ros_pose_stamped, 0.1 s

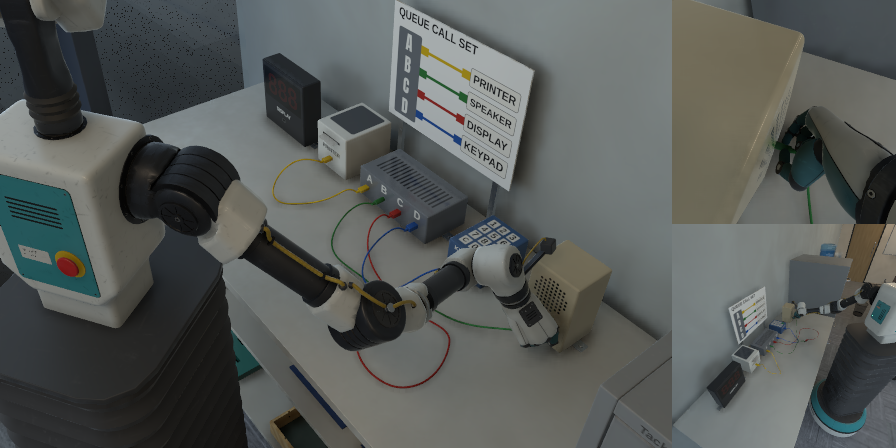R 367 -690 32, 50 -3 -87, -56 -78 -29, 0, tips 15 35 106, 18 56 109, 7 46 62, -10 43 56, -22 42 51. Base. Camera -651 -615 1119, 72 25 -65, 33 -95 0
pose: {position: {x: 0.3669, y: -0.6899, z: 0.0316}, orientation: {x: -0.910, y: 0.325, z: -0.247, w: 0.072}}
gripper: {position: 0.0003}
thumb: {thumb_x: 0.0152, thumb_y: 0.0354, thumb_z: 0.1057}
index: {index_x: 0.0185, index_y: 0.0558, index_z: 0.1085}
middle: {middle_x: 0.0067, middle_y: 0.0456, middle_z: 0.0623}
ring: {ring_x: -0.0100, ring_y: 0.0433, ring_z: 0.0559}
little: {little_x: -0.0218, little_y: 0.0418, little_z: 0.0512}
base: {forward: 0.0000, left: 0.0000, turn_left: 0.000}

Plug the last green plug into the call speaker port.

pose: {position: {x: 0.3741, y: -0.6919, z: 0.0342}, orientation: {x: -0.910, y: 0.322, z: -0.251, w: 0.073}}
gripper: {position: 0.0000}
thumb: {thumb_x: 0.0193, thumb_y: 0.0523, thumb_z: 0.0958}
index: {index_x: 0.0225, index_y: 0.0377, index_z: 0.0961}
middle: {middle_x: 0.0067, middle_y: 0.0456, middle_z: 0.0622}
ring: {ring_x: -0.0101, ring_y: 0.0436, ring_z: 0.0558}
little: {little_x: -0.0214, little_y: 0.0416, little_z: 0.0514}
base: {forward: 0.0001, left: -0.0002, turn_left: 0.000}
